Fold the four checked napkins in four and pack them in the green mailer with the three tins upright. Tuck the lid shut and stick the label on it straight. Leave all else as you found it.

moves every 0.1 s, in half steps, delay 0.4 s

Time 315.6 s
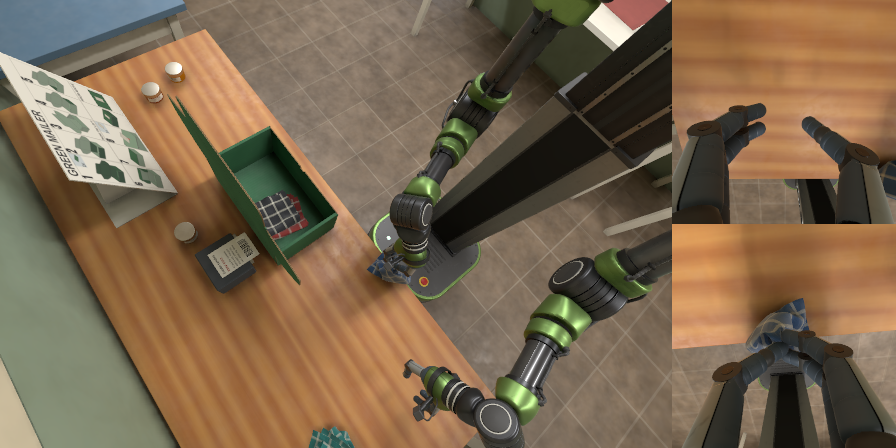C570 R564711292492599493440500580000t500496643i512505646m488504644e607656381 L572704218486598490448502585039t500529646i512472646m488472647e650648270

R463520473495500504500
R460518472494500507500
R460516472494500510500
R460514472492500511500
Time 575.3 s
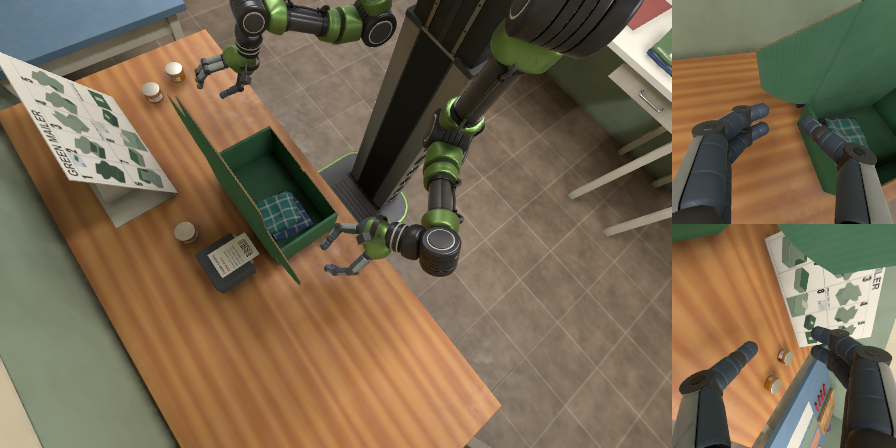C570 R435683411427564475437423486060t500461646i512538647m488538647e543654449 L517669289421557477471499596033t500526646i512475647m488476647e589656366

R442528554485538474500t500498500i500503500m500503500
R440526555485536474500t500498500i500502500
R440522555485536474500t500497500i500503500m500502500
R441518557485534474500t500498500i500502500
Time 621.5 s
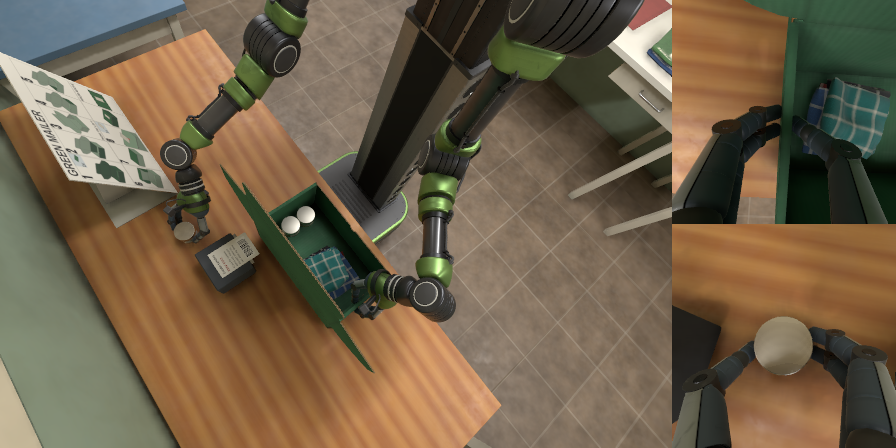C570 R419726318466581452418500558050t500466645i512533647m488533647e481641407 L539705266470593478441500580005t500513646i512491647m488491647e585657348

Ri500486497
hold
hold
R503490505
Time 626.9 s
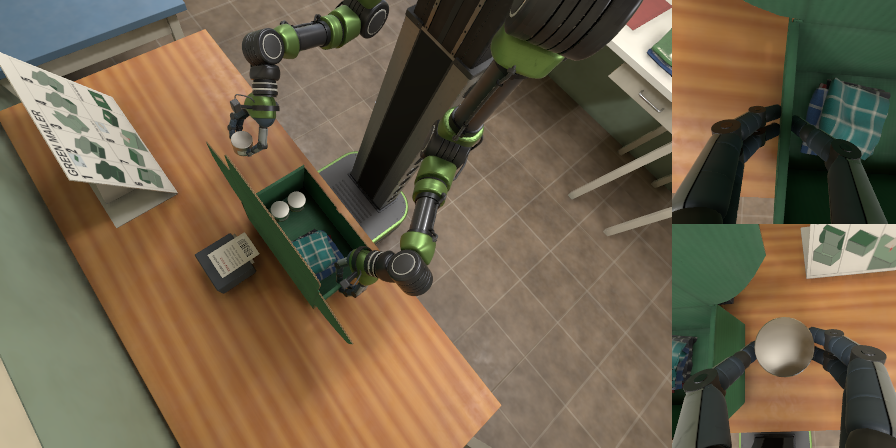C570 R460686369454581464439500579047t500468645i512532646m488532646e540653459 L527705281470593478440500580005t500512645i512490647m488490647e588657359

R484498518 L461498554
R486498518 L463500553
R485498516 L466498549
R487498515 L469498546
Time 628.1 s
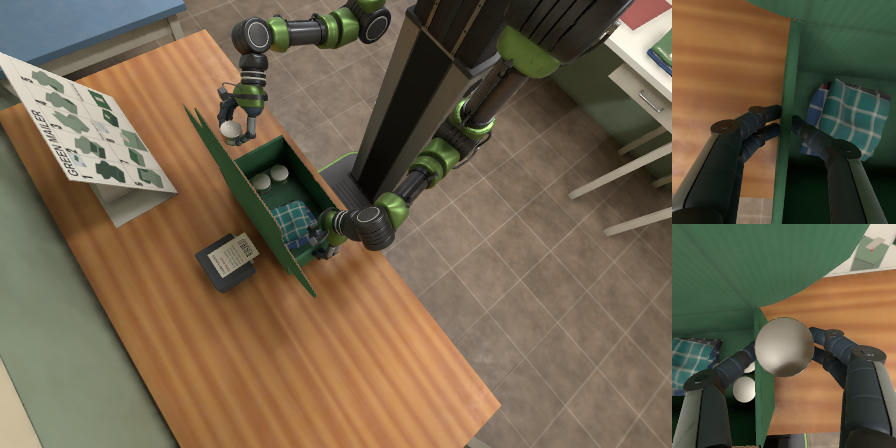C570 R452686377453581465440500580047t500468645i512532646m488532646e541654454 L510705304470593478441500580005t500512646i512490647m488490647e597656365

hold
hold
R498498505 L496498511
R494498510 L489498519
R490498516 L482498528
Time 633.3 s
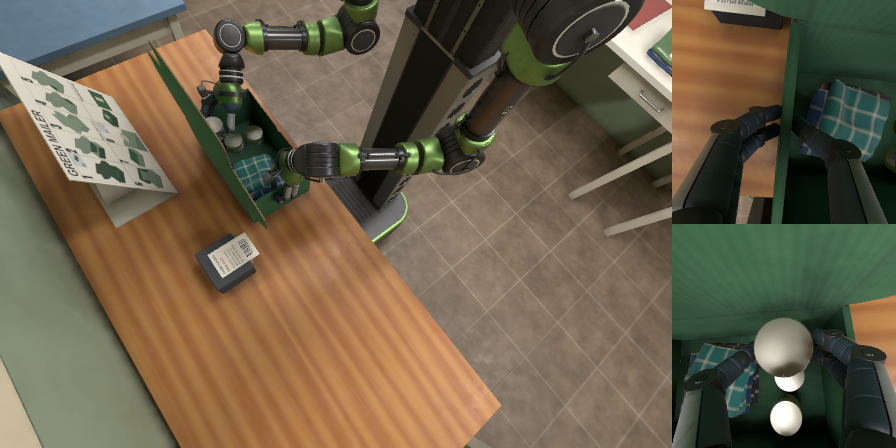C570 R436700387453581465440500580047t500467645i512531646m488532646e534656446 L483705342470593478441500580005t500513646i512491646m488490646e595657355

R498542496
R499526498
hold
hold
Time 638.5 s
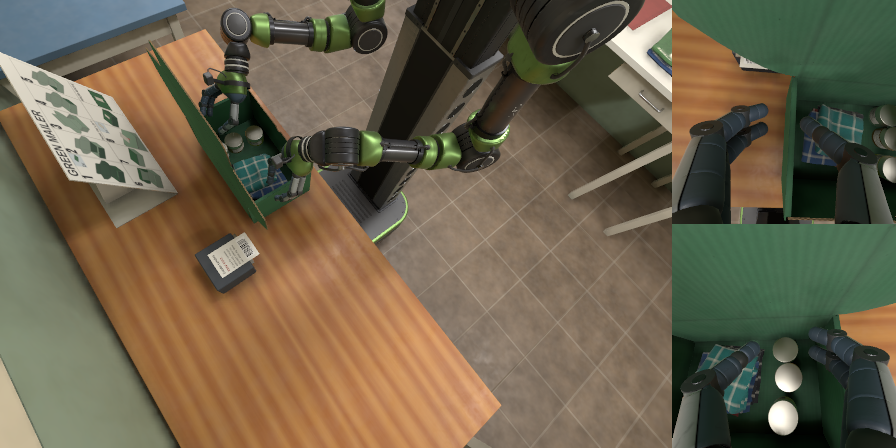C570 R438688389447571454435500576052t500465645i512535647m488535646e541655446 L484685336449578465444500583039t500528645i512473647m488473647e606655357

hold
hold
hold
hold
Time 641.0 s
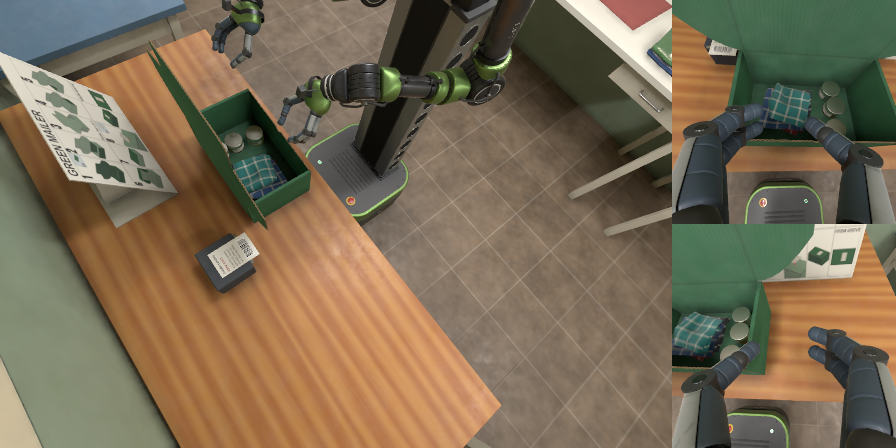C570 R444680437445567450433500575053t500465645i512535647m488535646e547654491 L490679377439569461446500584046t500532645i512469647m488469647e615653406

hold
hold
hold
hold
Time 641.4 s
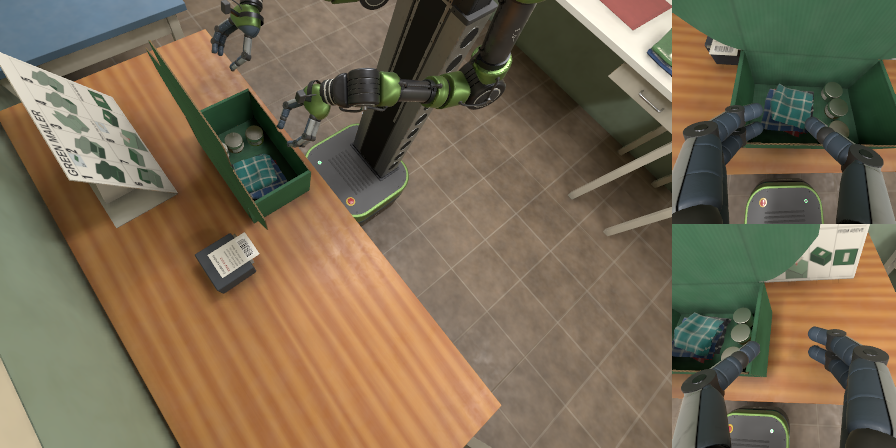C570 R443681435445567451433500575053t500465645i512535647m488535646e547654491 L490680375439570461446500584046t500532645i512469647m488469647e615653406

R490496498498498501500 L506498475499504503500
R479494499495494504500t500501500 L514494449496506506500
R466490503492490506500t500504500i500497500m500497500 L521492424496510511500
R457488503491488509500t500501500i500499500m500499500 L526490406495512513500
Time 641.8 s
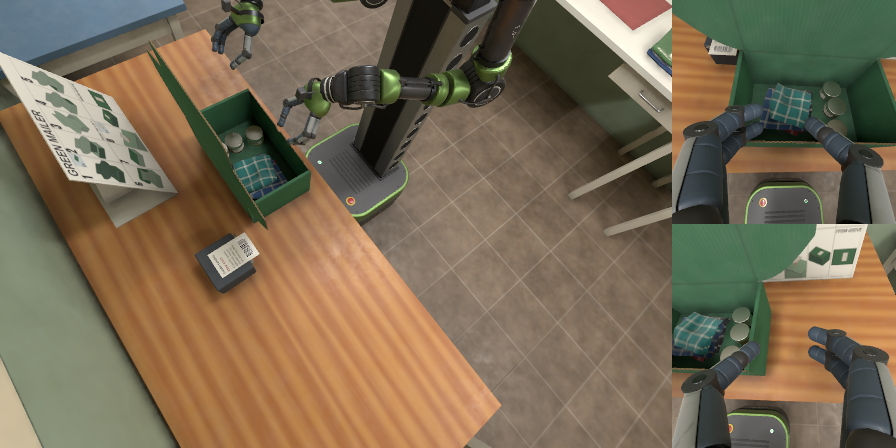C570 R443681436445567451433500575053t500465645i512535647m488535646e547654491 L490679376439569461446500584046t500532645i512469647m488469647e615653406

R453486503489486510500t500504500i500497500m500497500 L530488391493514514500
R447486501489486510500t500501500i500499500m500499500 L533488378492514515500
R445484500489486510500t500499500 L534488371492516515500
R442484499487484510500t500499500 L534486367492516517500
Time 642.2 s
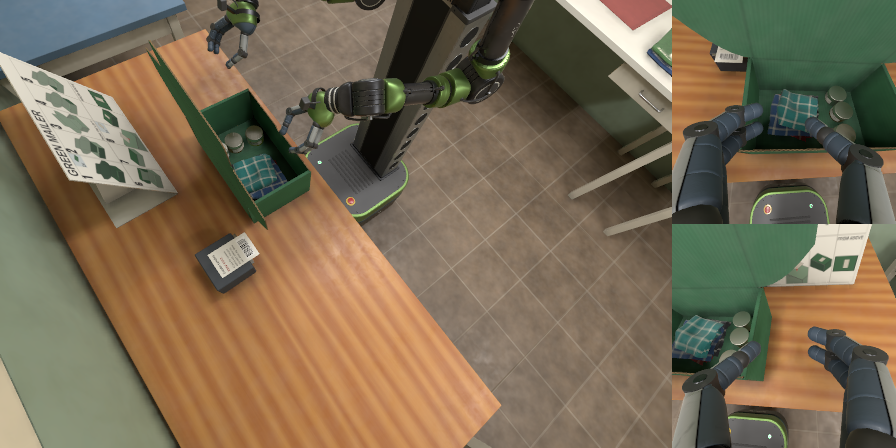C570 R439679436445564446430501571050t500467645i512533647m488533647e542655489 L492679365434566463450499587046t500532645i512469647m488469647e613654411

R442484499487484510500 L531486370492516517500
R441484497487484510500t500501500i500499500m500499500 L527486374491516518500
R444484493487484510500 L520486382491516518500
R444486489487484510500 L510486396492516517500
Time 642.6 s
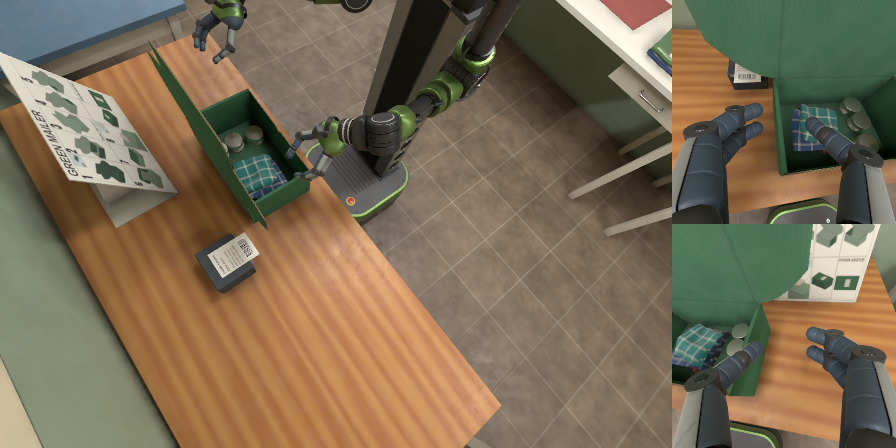C570 R430677436447557437424501565049t500467645i512532647m488532647e531657487 L497677345425558467459498591046t500532645i512469647m488469647e601656412

R448488485487484510500m500499500 L498488412492516515500
R451488481489486510500 L486490429493516514500
R453490476493484508500 L472490445495518509500
R452490469495482504500 L461490454497518504500
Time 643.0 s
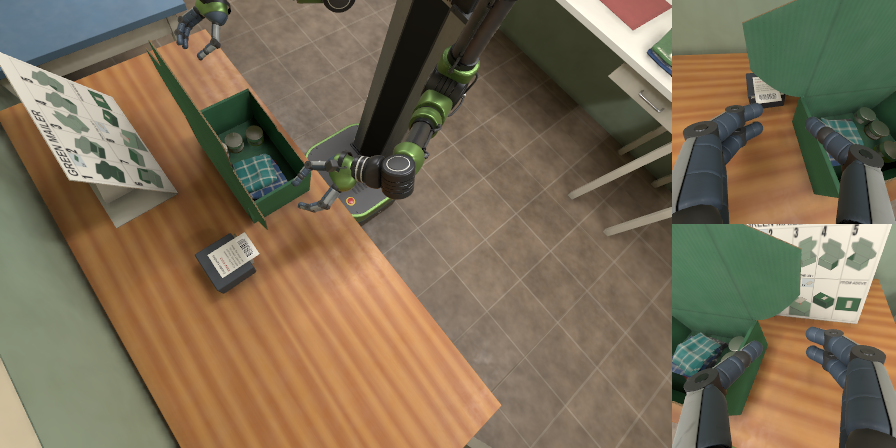C570 R420674434450549428418501558047t500467646i512532647m488532647e519657487 L500674325417548473468499595046t500532645i512469647m488469647e591657400

R448492465498478501500 L452492459498520501500
R446492461500478500500 L447492459500522500500
R446492461500478500500 L448492460500522500500
R452492465500480500500 L453492462500520500500
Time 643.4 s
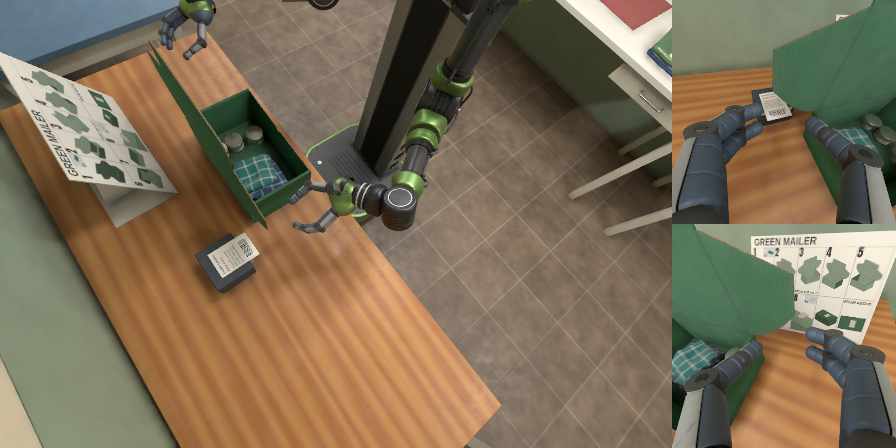C570 R411673430455542421413500550047t500468646i512532647m488531647e507656486 L496673314412542480478500598046t500532645i512469647m488469647e585656386

R462492471500484500500 L464494471500516500500
R475494479500488500500 L473494480500512500500
R486496489
hold
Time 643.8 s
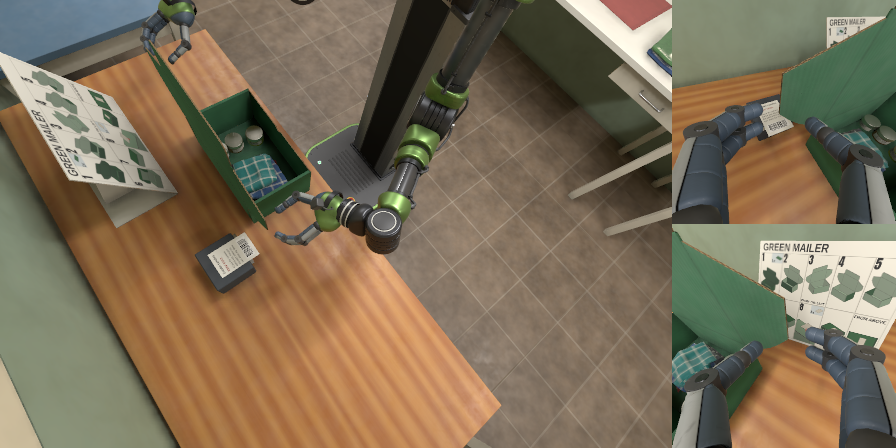C570 R402672424465542416408500538047t500468646i512532647m488531647e492651484 L487672307410542491490500600046t500532645i512469647m488469647e577653372

hold
hold
R508498489 L492500511
R518498478 L483500521
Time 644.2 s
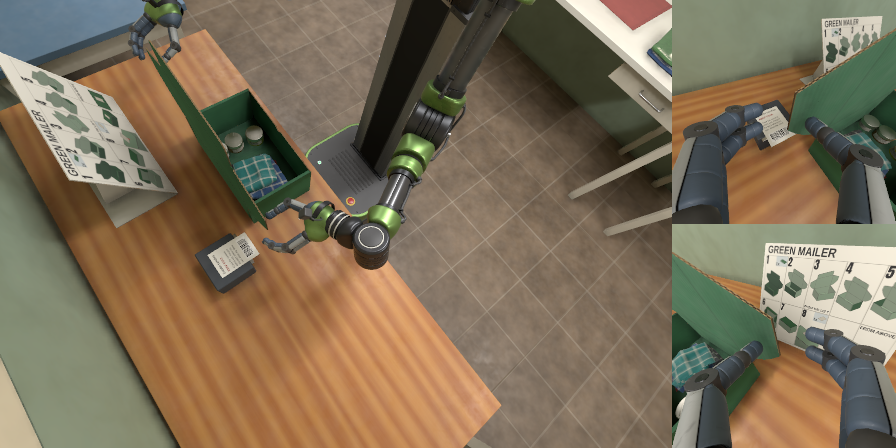C570 R399671421470542414406500533047t500468646i512532647m488531647e485649483 L484671305409542496496500600046t500532645i512469647m488469647e574650367

R528498465500498500500 L474500534500502500500
R531498459 L471498541
R530498461500498500500 L472498540500502500500
R527498467 L477498535500502500500
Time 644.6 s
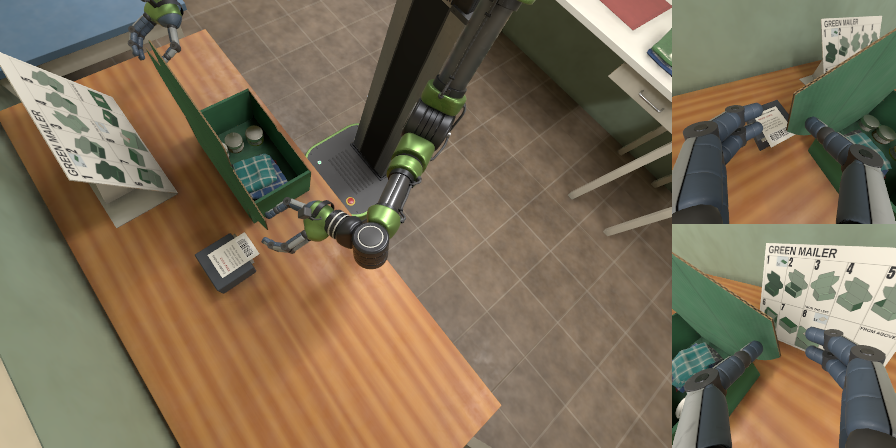C570 R400671419470542414406500533047t500468646i512532647m488531647e486649483 L482671306409542496495500600046t500532645i512469647m488469647e574650367

R525498482 L490498529500500500500
R526500494500502500500 L502498528500498500500
R533498509500506500500 L518498529500494500500
R540498519500510500500 L529498533500490500500
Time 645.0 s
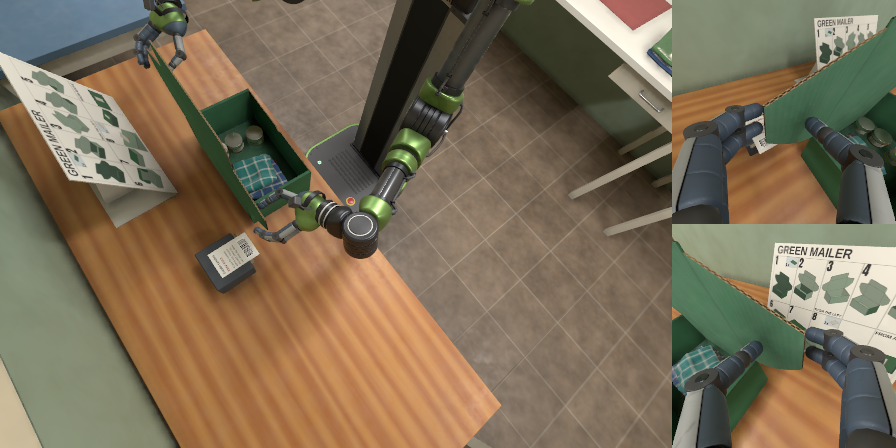C570 R404671413471542414405500532047t500468646i512532647m488531647e489650481 L478671312410543497497500600046t500532645i512469647m488469647e573651370

R545498525500512500500 L537498536500488500500
R547498524498512501500 L536498538501488502500
R549498519498512501500 L533498542501486502500
R551498514500514500500 L527498543499486503500
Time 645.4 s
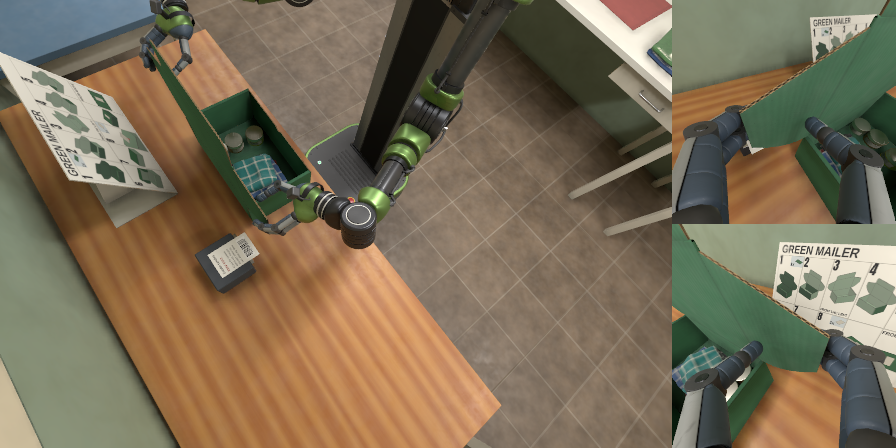C570 R409671413469543415406500535047t500468646i512532647m488531647e495653482 L479671317410543495494500600047t500532645i512469647m488469647e576653376

R552498506500518500500 L522498547500484500500
R552498502500518500500m500497500 L517498550500482500500m500503500
R548500499500516500500 L513500547500484500500
R541500498500514500500m500495500 L510500540500486500500m500504500
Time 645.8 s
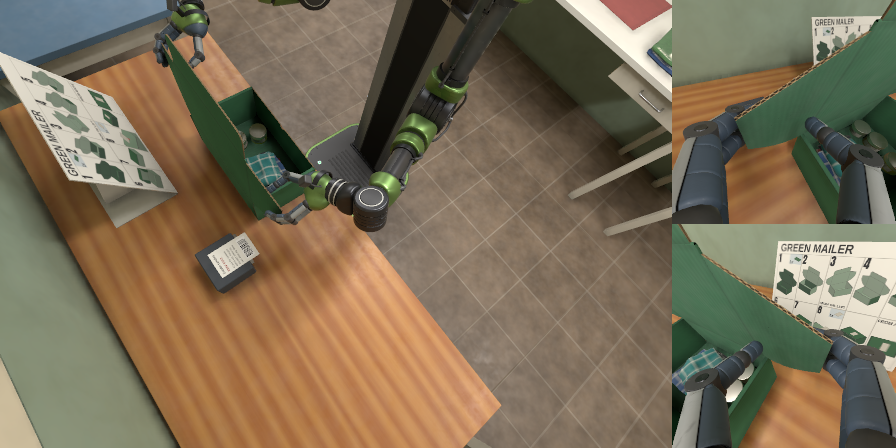C570 R416671416462542418409500542048t500468646i512532647m488533647e506655484 L484671323410542487486500599047t500532645i512469647m488467647e582656386

R528500498m500494500 L506500526i500501500m500505500
Ri500499500
Rm500494500 Lm500505500
Li500502500m500505500
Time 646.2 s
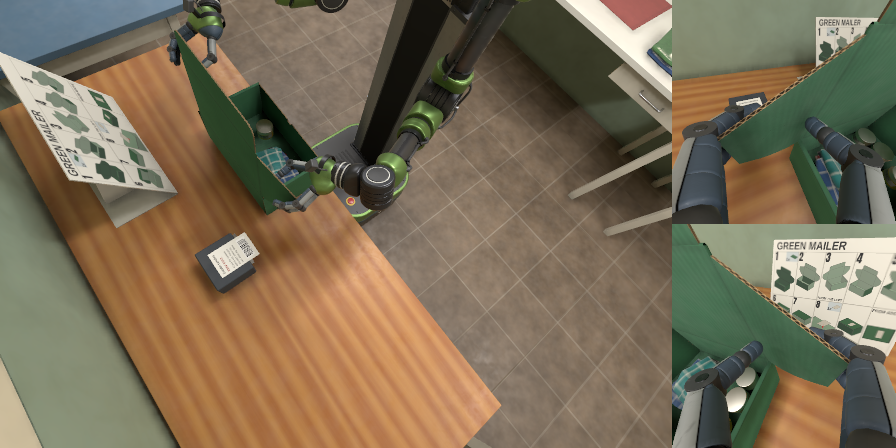C570 R424671417454543422414500550049t500468646i512532647m488534647e518657486 L487671330412543479477500597048t500532645i512468647m488466647e588657395

Ri500498500m500495499
Li500503500
R502500499498504501500 L498500505500496500500
R501500497498508501500m500498500 L497500504500490500500
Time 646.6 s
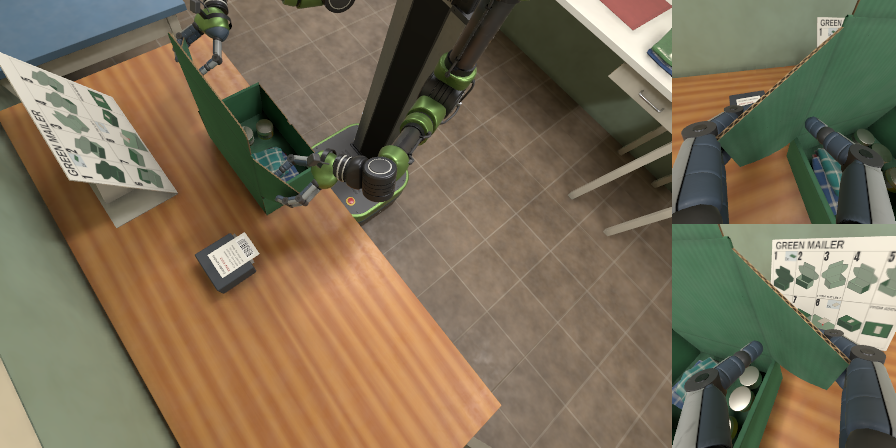C570 R425671417453543423415500552047t500468646i512532647m488531647e521657486 L487671331412543478475500597047t500532645i512468647m488468647e589657397

R499500494500516500500 L495500504500484500500
R498500492500520500500m500499500 L495500504500480500500
R497500493500524500500 L495502504500476500500
R498500492500524500500m500499500 L495502504500476500500
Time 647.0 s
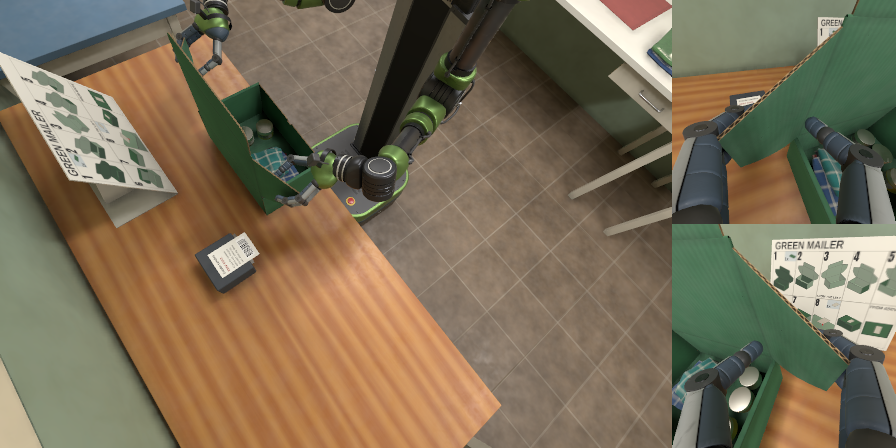C570 R425671416451542424416500554046t500468646i512531647m488529646e521657486 L487671331413543476473500596046t500532645i512469647m488469647e590657398

R499500494500522500500m500499500 L495502504500478500500
R502500495500518500500 L496500506500482500500
R506500493498516501500m500500501 L497500508498484501500m500502499
R507500492498514501500 L495500509499486503500
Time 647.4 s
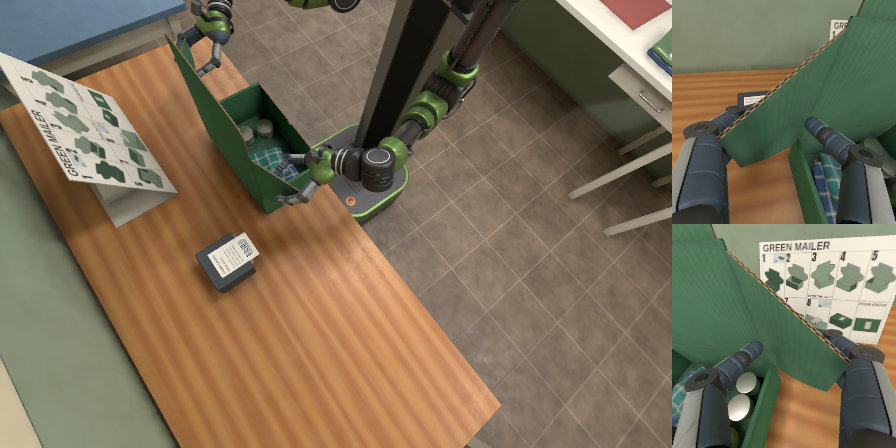C570 R424671416442543430423500564046t500468646i512531647m488530646e526657488 L487671331417543465461500592046t500532645i512469647m488470647e593657402

R511500490500514500500 L494502512501486502500
R511502490500512500500m500499500 L494502512500488500500m500501500
R513502490500512500500 L493502514500488500500
R512502488500510500500 L492500515500490500500
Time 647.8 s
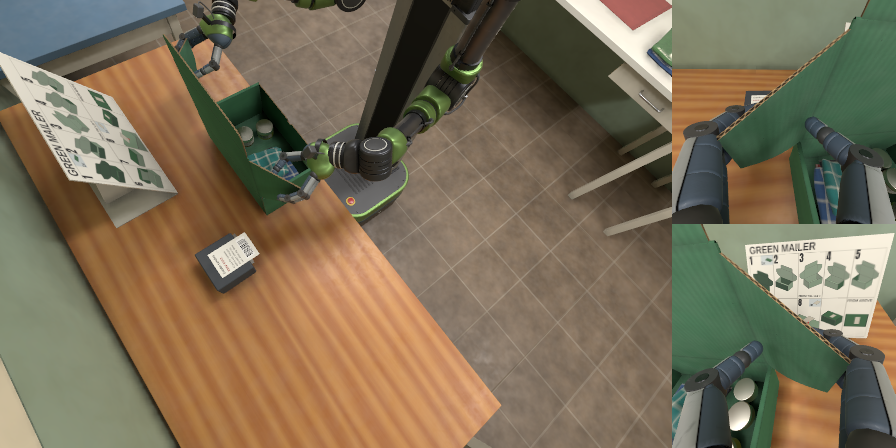C570 R425671415436542436429500571047t500468646i512531647m488531647e530657489 L486671332420542457453500588046t500532645i512469647m488470646e596657405

R511502490500508500500 L493502512500492500500
Rm500499499 L495502509m500500501
R503502496
Rm500499499
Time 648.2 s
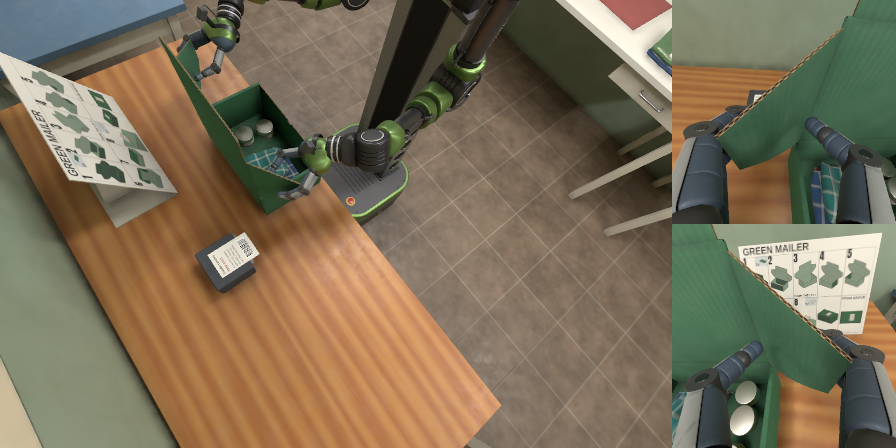C570 R426671414432542441434500576047t500468646i512531647m488531647e533657490 L486671334423542452447500585046t500532645i512469647m488470646e598656407

hold
hold
R508502494500504500500 L497502508500496500500
R517502490500506500500 L495502518500492500500i500501500
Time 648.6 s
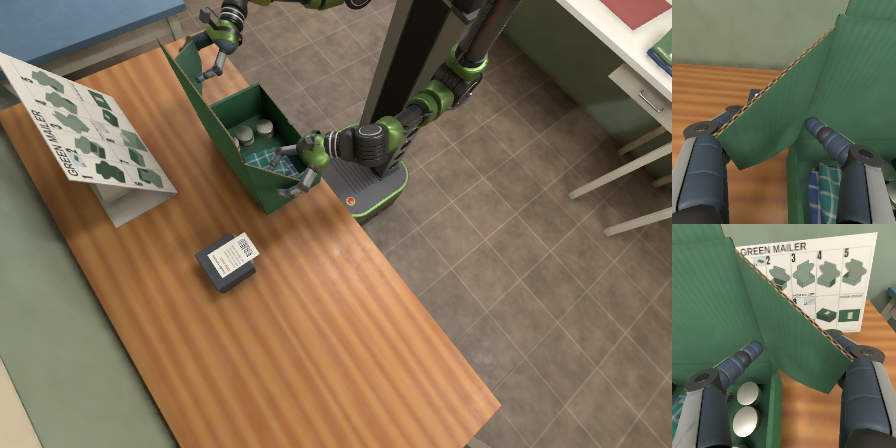C570 R427671413430542442436500577046t500468646i512531647m488530646e534657491 L485671335424542450445500584046t500532645i512469647m488469647e599656407

R527502487500510500500m500500501 L493502528500490500500
R531502485500512500500 L494502534500488500500m500500499
R533500485500510500500 L495502536500490500500
R532500483500510500500 L494500534500490500500
R527500483 L492500530
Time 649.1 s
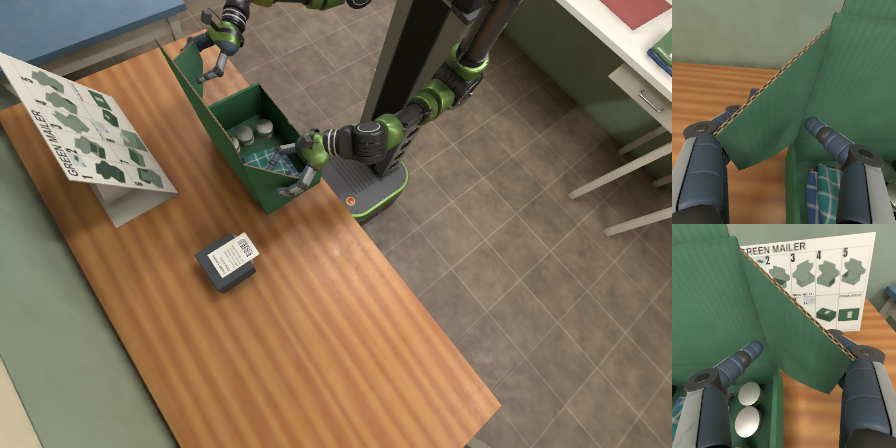C570 R429671412429543444438500579046t500468646i512531647m488531646e536656492 L485671337426542448442500582046t500532645i512469647m488469647e601656408

R523500483498506501500 L491500528501496502500
R521500483i500498500 L490500527501496502500
R519500484 L491500524
R519500484m500499499 L491500522500498500500
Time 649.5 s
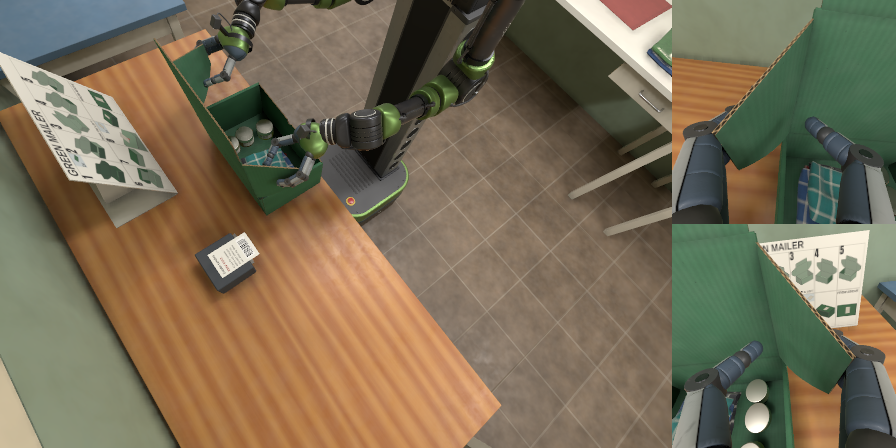C570 R434671410426543449443500582047t500468646i512531647m488531647e539655496 L484671342429543444438500578046t500532645i512469647m488469646e605655409

R518500482m500498499 L491500522m500502501
R517500481500500500500 L488500521
R519500480m500497499 L485500525m500503500
R519500480i500498499 L485500525m500504500
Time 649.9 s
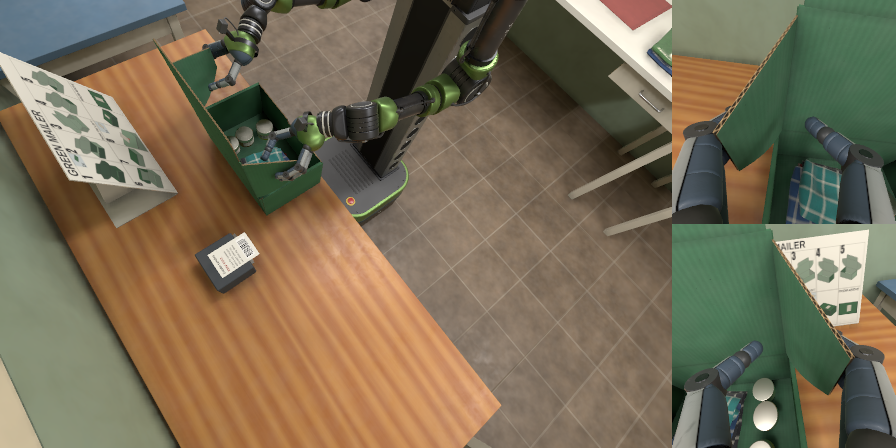C570 R437671407425542450444500583047t500468646i512531647m488533647e540655498 L483671346430542443436500577047t500532645i512469647m488467646e607655408

R521500479m500497500 L485498525
R517500481 L486498522
R515500484 L489498519m500503499
R511498490i500498500 L493500512
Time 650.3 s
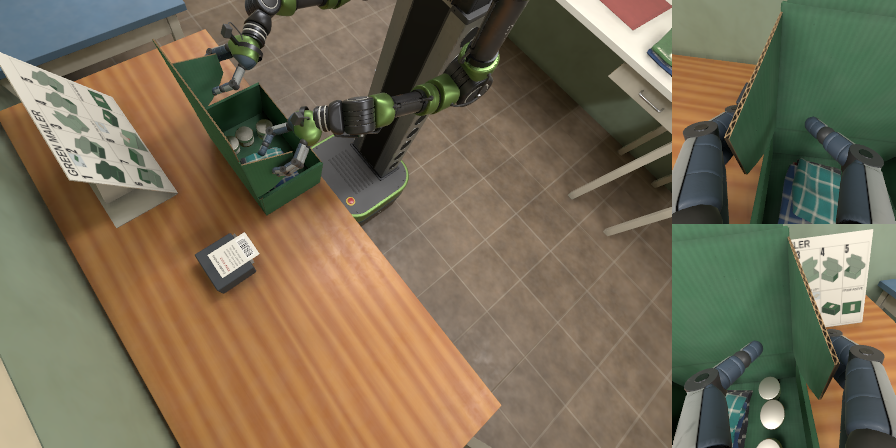C570 R440671404425542450445500583047t500468646i512531647m488532646e540655499 L480671350430542442436500577047t500532645i512469647m488468647e607655407

R506498495
hold
Li500502499
hold
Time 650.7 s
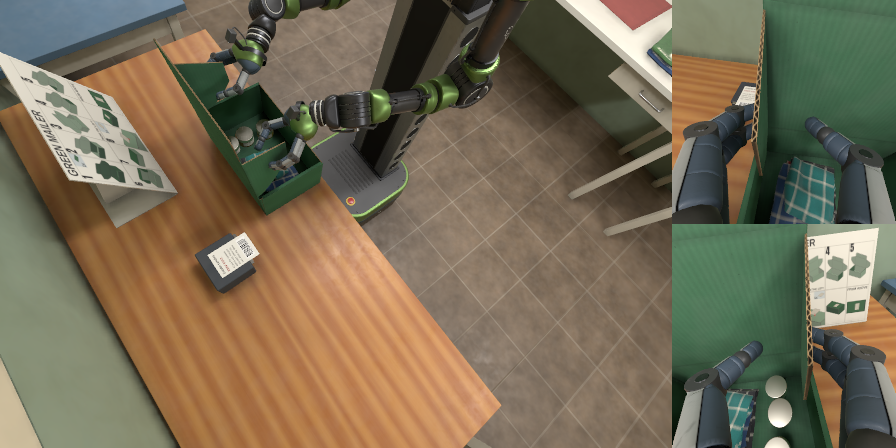C570 R442671401425542450444500583046t500468646i512531646m488531646e539655500 L478671353430543442436500577046t500532645i512469647m488469647e607655406

hold
R505500496m500499500 L498498505
R507500492 L494498510i500502500m500501500
R511500486i500497500 L489498514
R515498484500498500500 L486498518500502500500
R516498482 L487498519
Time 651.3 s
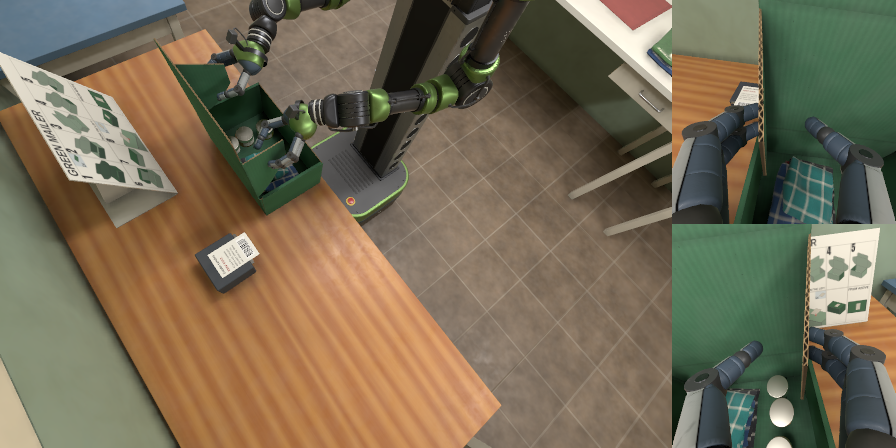C570 R442671400425542450444500583047t500468646i512532647m488531647e539655500 L478671353430542442436500577046t500532645i512469646m488470647e607655406

R516498482500496500500m500499500 L487498519500504500500i500503500
R515498480i500495499m500501500 L486500518m500499500
R513498481500496500500m500501500 L484500517500504500500i500504500
R510498480500496500500 L483498515500504500500
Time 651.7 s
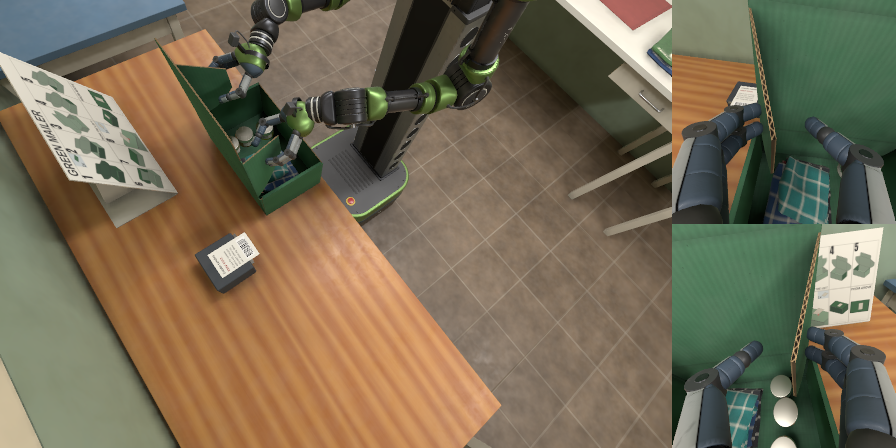C570 R444671398425542449444500583047t500468646i512533647m488530647e538655501 L476671355430543443437500577046t500532645i512468647m488470647e606656405

R508498479500496500500 L482498513500506500500i500505499
R504498480500496500500i500495499 L483498510i500506499
R503500483500496500500i500494499 L485498510500504500500
Li500506499
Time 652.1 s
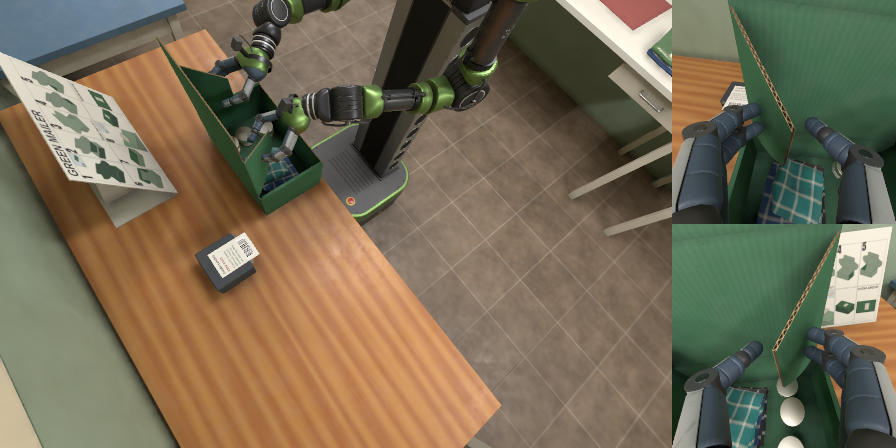C570 R446671395426542448442500582047t500468646i512532647m488531647e537655500 L473671358429543444438500579047t500532645i512467647m488469647e605656404

L495500504i500506499
hold
R502498499
hold
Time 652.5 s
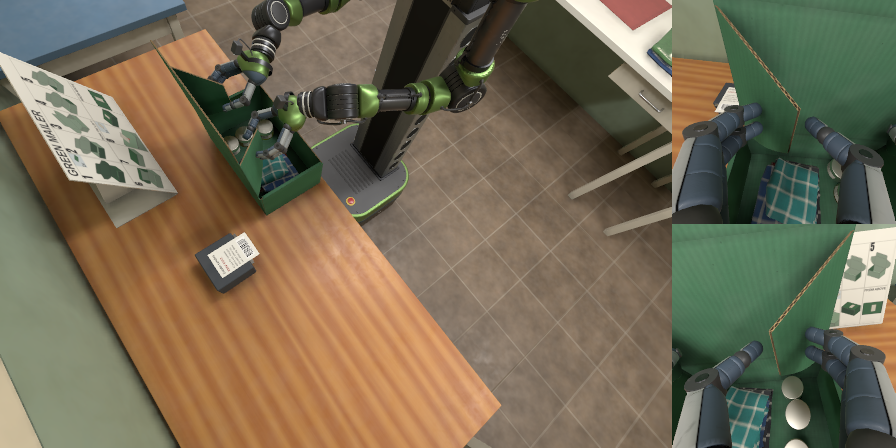C570 R447671392427542447441500581046t500468646i512531646m488531647e535656499 L470671360428543446440500580047t500532645i512468647m488469647e603656403

Ri500497499
R502498508 L508498498
R502498519 L520498495i500503499
R502498532500502500500i500498500 L531498492498498501500
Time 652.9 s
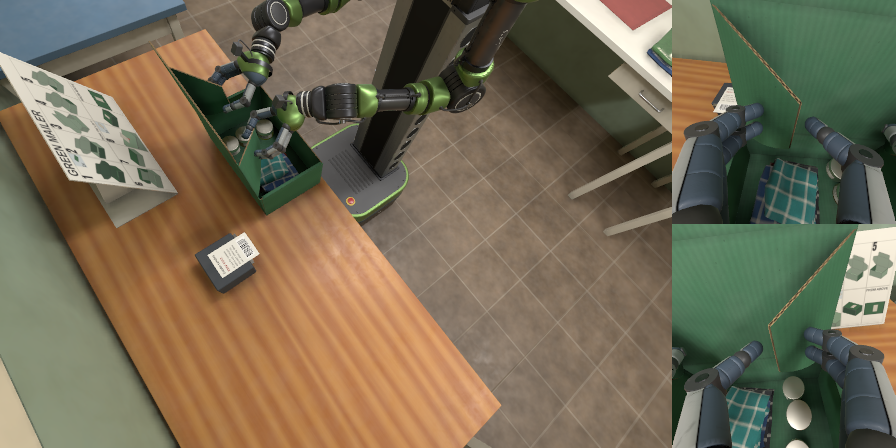C570 R447671391427542446441500581046t500468646i512530646m488531647e535656499 L470671360428543446440500580046t500532645i512470646m488469647e603656403

R501500539 L540500490
R498500543i500499500 L540500486i500501500
R492498539 L535498481500500500500
R487500537i500500501 L531500477i500500501
R483500535500498500500i500501501 L528500476i500499501
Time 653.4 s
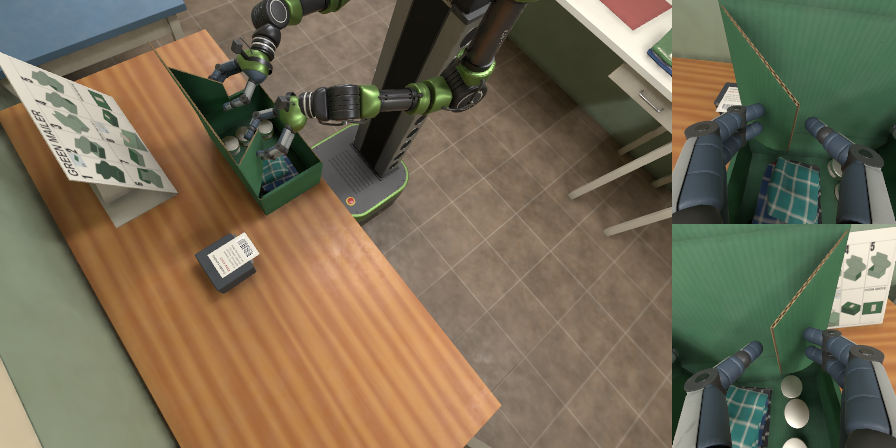C570 R447671394427543447441500581045t500468646i512529646m488531647e537655501 L473671359428542445440500580045t500532645i512471646m488469647e606656404

R483500530 L525500477500502500500
R488498526i500501500 L522498481i500499500
R491498518 L516498486
R496498511 L509498491
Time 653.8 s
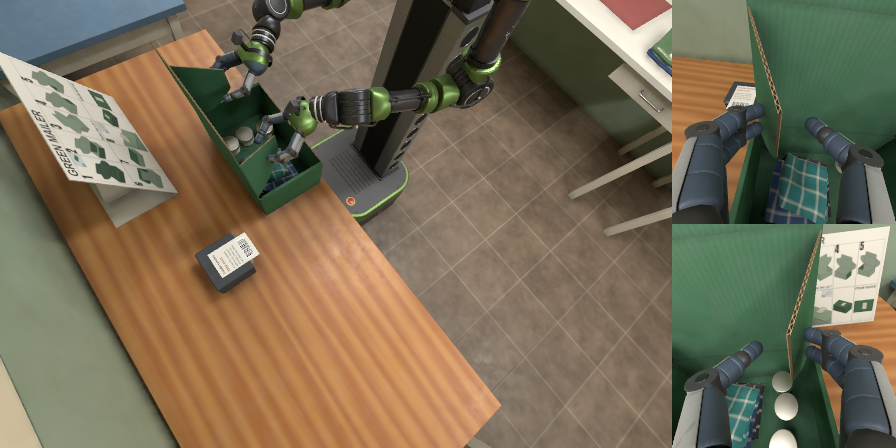C570 R445671401427543447441500581046t500468646i512529646m488531647e541655501 L479671355428542445440500580045t500532645i512471646m488469647e609655407

hold
hold
hold
R499500503t500503500i500497500m500497500
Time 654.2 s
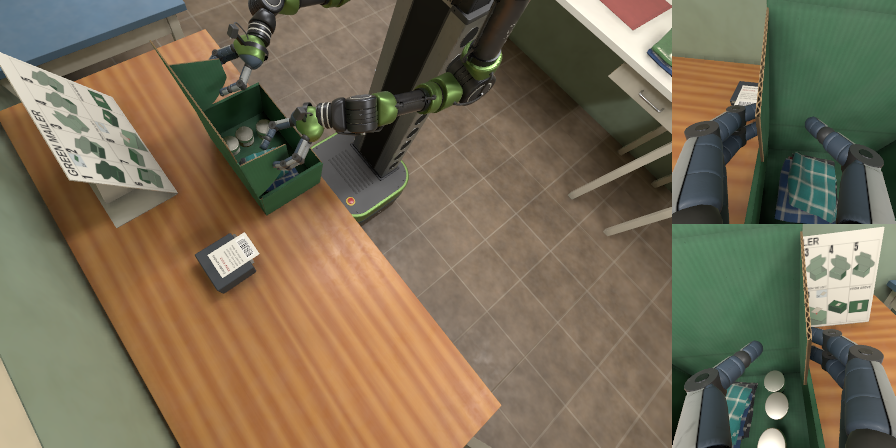C570 R443671405427543446441500580046t500468646i512531647m488531647e542654500 L482671352427542446440500580046t500532645i512469647m488469647e609655409

R500500504t500504499i500497499 L502500499t500496499i500503499m500503499
R498500505t500506499i500495499m500495499 L504500498t500493499i500505499m500505499
R498498505t500503499i500497499m500497499 L505500497t500495499i500504499m500504499
R496498506t500503499i500497499m500497499 L505498497t500496500i500504500m500503500
R496498506t500501500i500499500m500499500 Lt500499500i500502500m500501500
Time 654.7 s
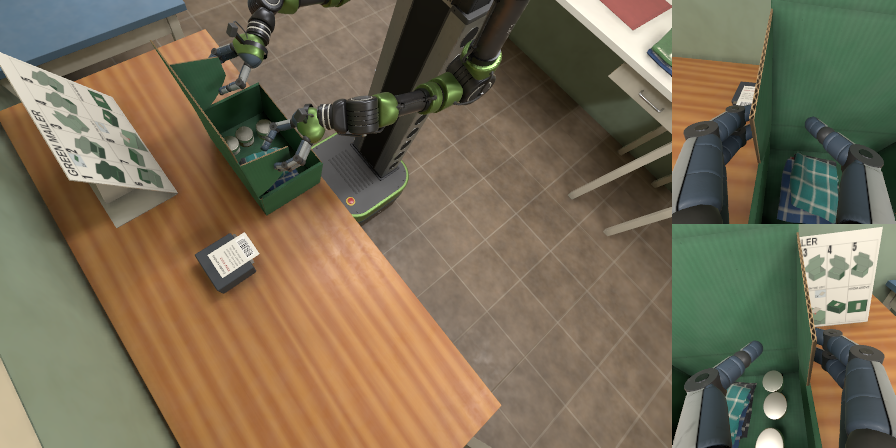C570 R443671405427543446441500580045t500469646i512530647m488530647e542654500 L482671352427542446440500580046t500532645i512469647m488469647e609655409

R496498506t500501500i500498500m500499500 L504498498t500499500i500502500m500501500
R498500505t500499500i500499500m500501500 L504500498t500501500i500501500
R498500505t500501500m500499500 L505500496t500500499m500501500
R498500505t500499500m500501500 Lt500501500m500500501
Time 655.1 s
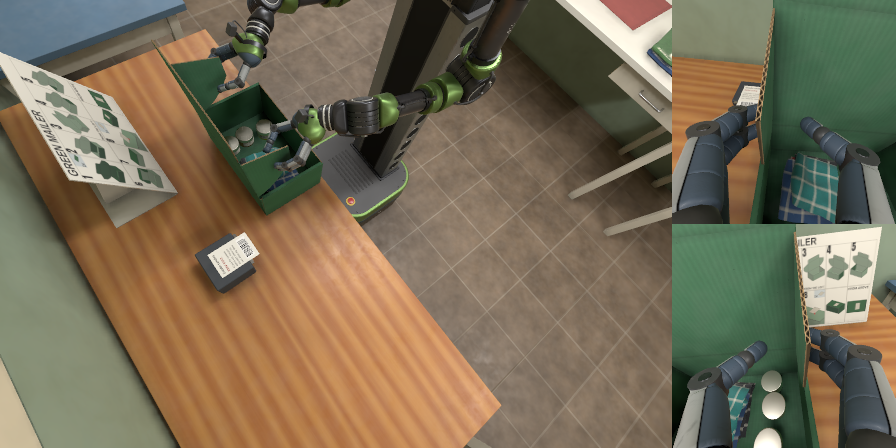C570 R442671406427543446441500580037t500473644i512527646m488527646e542654500 L483671351427542446440500580036t500526645i512473646m488473646e609655409

R499498507t500501500i500499500m500499500 L505500496t500499500m500501500
R499498507t500499500i500501500m500501500 Lt500501500m500499500
R496498506t500501500i500499500m500499500 L504498498t500499500m500501500
R496498506t500499500i500501500m500500501 L504498498t500501500m500499500
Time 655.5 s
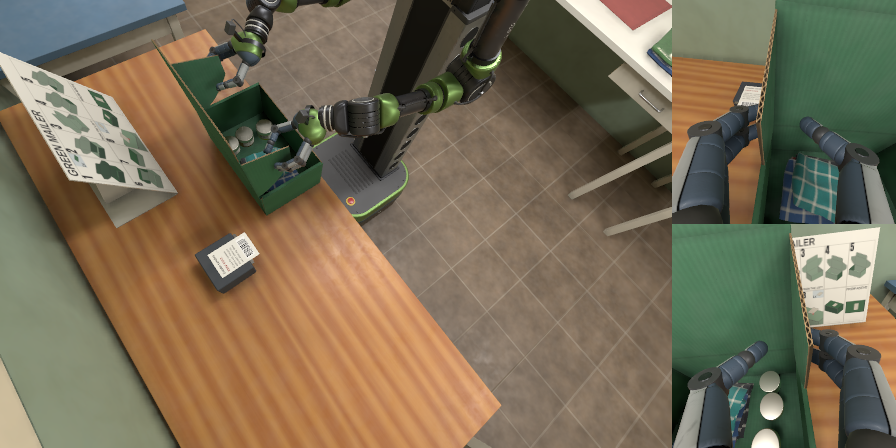C570 R441671407427543446441500580036t500474644i512526646m488527646e543654500 L483671351427542446440500580036t500526644i512474646m488473646e609655409

R496498506t500504500i500496500m500496500 L504498498t500499500m500501500
R498500505t500502500i500497500m500497500 L505498497t500501500m500500499
R498500505t500504499i500496499m500496499 L505498497t500499500m500501500
R498500505m500497499
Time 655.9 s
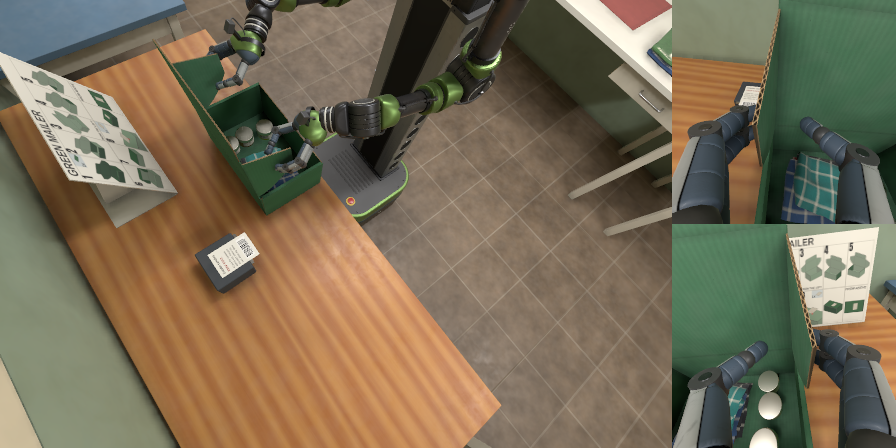C570 R441671408427543446441500580036t500474644i512527646m488527646e543654499 L484671350427542446440500580036t500526644i512474646m488473646e609655410

Rt500504499i500496499m500496499 L504500498t500495500i500504500m500504500
Rt500503500i500497500 L502500499i500505499
Rm500497500 Lm500505499
Rt500502500i500497500m500497500 Lt500496499i500505499m500505499
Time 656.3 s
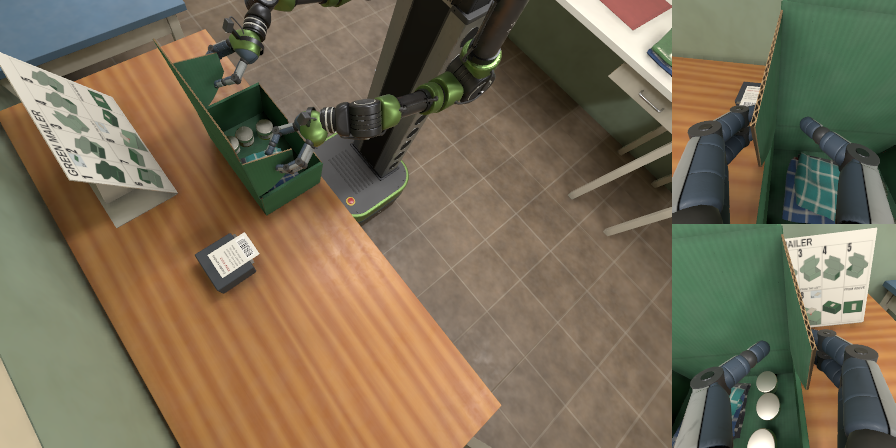C570 R440671409427543446441500580031t500477644i512524646m488524646e543654499 L484671349427542446440500580036t500526644i512474646m488473646e609655410

Rt500502500i500497500m500497500
Rt500502500i500497500m500497500 Li500504500m500504500
Rt500502500i500497500m500497500 Lt500498500i500503500
Rt500502500i500497500m500497500 Lt500498500i500503500m500503500
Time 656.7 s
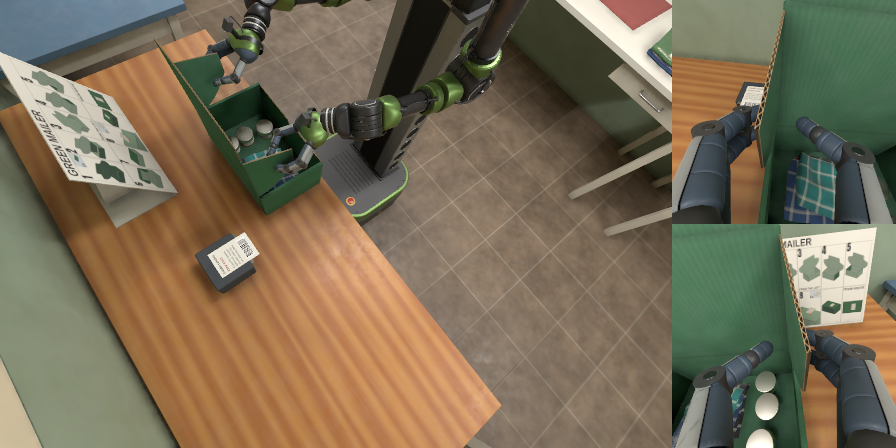C570 R440671409427543446441500580025t500480644i512521645m488522645e543654499 L484671349427542446440500580027t500522644i512477645m488477646e609655410

Rt500502500 Lt500498500i500503500m500503500
Rt500502500i500497500m500497500 Lt500498500i500503500
Rt500502500 Lt500498500i500503500m500503500
Rt500502500i500497500m500497500 Lt500498500i500503500
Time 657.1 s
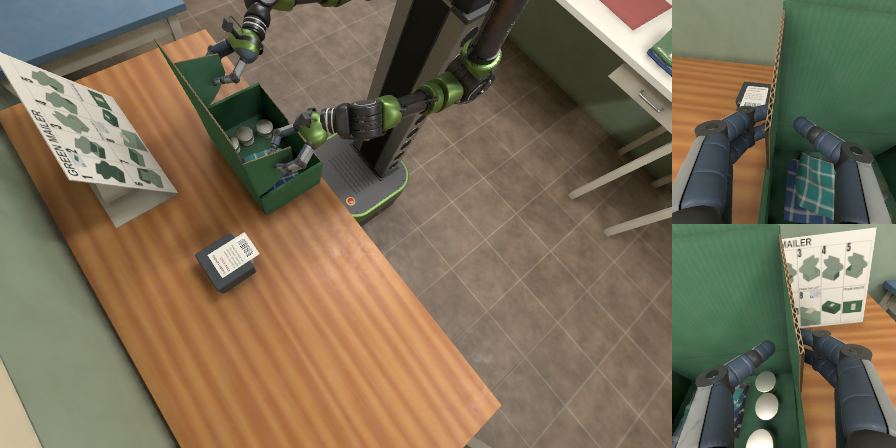C570 R440671409427543446441500580020t500482644i512518645m488519646e543654499 L484671349427542446440500580021t500519644i512481645m488481646e609655410

Rt500502500 Lt500498500m500503500
R504500503t500502500i500497500m500497500 L503500501t500498500i500503500
R504502505t500502500 L506502504t500498500i500503499m500503499
R508506507499500503500t500502499i500497499m500497499 L508506507t500498500i500503499
